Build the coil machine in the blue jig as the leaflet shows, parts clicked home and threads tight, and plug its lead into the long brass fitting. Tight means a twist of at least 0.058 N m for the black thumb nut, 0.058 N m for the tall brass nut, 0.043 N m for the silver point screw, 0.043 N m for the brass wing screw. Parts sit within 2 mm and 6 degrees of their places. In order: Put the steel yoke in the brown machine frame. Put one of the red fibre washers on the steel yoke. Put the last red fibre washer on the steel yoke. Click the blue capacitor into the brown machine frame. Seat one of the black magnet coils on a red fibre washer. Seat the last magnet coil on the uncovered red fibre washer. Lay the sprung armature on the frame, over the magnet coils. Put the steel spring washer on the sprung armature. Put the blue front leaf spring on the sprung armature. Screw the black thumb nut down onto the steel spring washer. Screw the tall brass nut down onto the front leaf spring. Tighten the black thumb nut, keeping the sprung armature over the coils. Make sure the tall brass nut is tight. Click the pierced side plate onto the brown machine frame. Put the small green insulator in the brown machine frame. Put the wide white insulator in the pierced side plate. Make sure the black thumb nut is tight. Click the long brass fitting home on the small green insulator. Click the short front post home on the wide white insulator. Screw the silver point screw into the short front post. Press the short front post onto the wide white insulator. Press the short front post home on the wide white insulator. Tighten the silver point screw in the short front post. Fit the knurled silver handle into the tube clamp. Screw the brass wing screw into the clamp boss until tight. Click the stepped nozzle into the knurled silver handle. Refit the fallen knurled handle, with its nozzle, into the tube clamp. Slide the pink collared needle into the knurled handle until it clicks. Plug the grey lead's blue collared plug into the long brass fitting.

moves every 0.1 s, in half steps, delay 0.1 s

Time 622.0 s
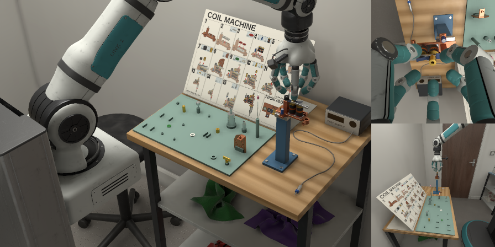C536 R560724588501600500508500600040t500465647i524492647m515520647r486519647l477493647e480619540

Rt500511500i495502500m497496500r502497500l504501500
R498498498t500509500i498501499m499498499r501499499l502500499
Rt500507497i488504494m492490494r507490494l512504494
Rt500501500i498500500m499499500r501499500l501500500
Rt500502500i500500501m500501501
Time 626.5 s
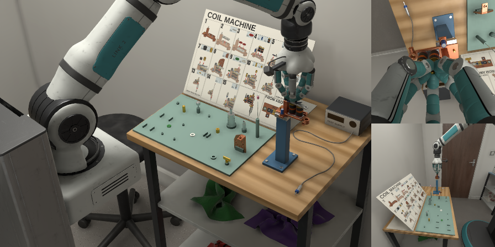C536 R560730588500600500527500596004t500489646i510498646m507507646r494508646l490498646e482621541

Rt500523484i469505476m480478477r519476477l531505476
R500498500500500500500t500518488i475503483m483483483r515481483l526502483
hold
R498498498500510500500m482483483
R498498498500530500500t500519488m482484483l527502482
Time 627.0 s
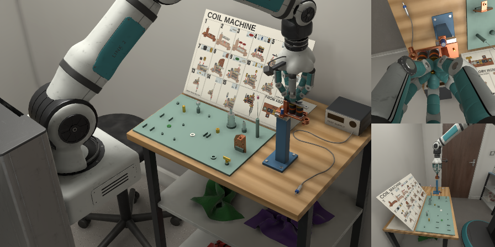C536 R560730588500600500529500596005t500489647i510497647m507507646r495508646l489498647e482621541

R500498498500532500500
R500498500500518500500t500520487i473505481m481483482r515479482l528502480
Rt500523484i470507477m479480478r516477479l531503477
Rt500525482i468508473m477478475r517474476l534504473
Rt500526481i466508472m476478474r518473474l535504472
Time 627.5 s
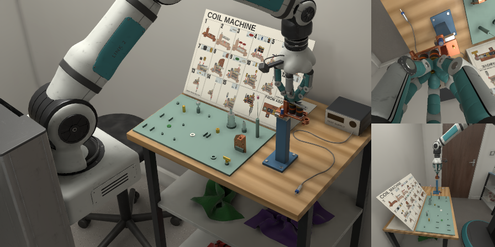C536 R560730588500600500544500590004t500489647i510496647m508506646r495508646l490497647e482621541

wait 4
Ri466509472r517474475l535503472
hold
hold
Rm475479474
Rr517473475l530513474
Rl529515474
